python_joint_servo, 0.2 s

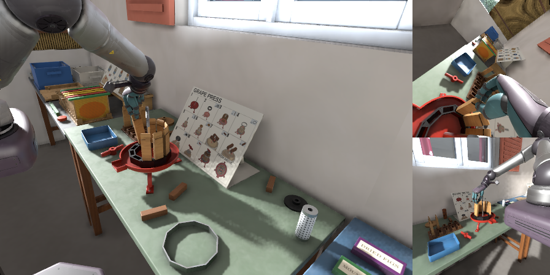R joints 57 58 70 111 -17 37 -86, 471 83 223, 17 9 -98, -4 100 8, 2, tips 15 38 124, 24 55 125, 6 55 125, -10 42 56, -22 41 51. Torso joints 740. Base. Camera 160 -727 569, 56 69 -46, 79 -61 5
arm.servo_j([1.002, 1.010, 1.214, 1.929, -0.293, 0.641, -1.509])
arm.gripper.move(0.002)
arm.move_thumb(0.015, 0.038, 0.124)
arm.move_index(0.024, 0.055, 0.125)
arm.move_middle(0.006, 0.055, 0.125)
arm.move_ring(-0.010, 0.042, 0.056)
arm.move_little(-0.022, 0.041, 0.051)
torso.move(0.740)
base.move(0.000, 0.000, 0.000)

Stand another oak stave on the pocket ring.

arm.servo_j([1.001, 1.014, 1.209, 1.933, -0.296, 0.634, -1.511])
arm.gripper.move(0.000)
arm.move_thumb(0.017, 0.059, 0.116)
arm.move_index(0.021, 0.044, 0.121)
arm.move_middle(0.005, 0.045, 0.120)
arm.move_ring(-0.010, 0.043, 0.056)
arm.move_little(-0.021, 0.041, 0.051)
